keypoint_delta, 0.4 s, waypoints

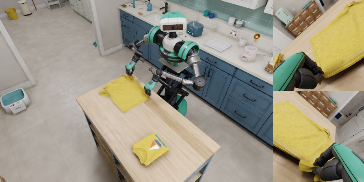R -107 1126 1404, -4 100 -2, -81 -5 -59, 0, tips 15 39 125, 21 52 126, 5 53 126, -13 47 122, -28 49 110. L 48 1148 1164, -4 100 -2, 81 5 59, 0, tips 17 -44 124, 21 -53 126, 3 -47 125, -12 -47 122, -28 -49 109. Base. Camera 1200, -3 69 72, 100 5 0

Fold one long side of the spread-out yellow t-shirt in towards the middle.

R470486479501500501501500501t508548468i497471484m500484491r500501500l500500500 L485493487t506457469i497531483m502513492r500499500l500499500 B500500500
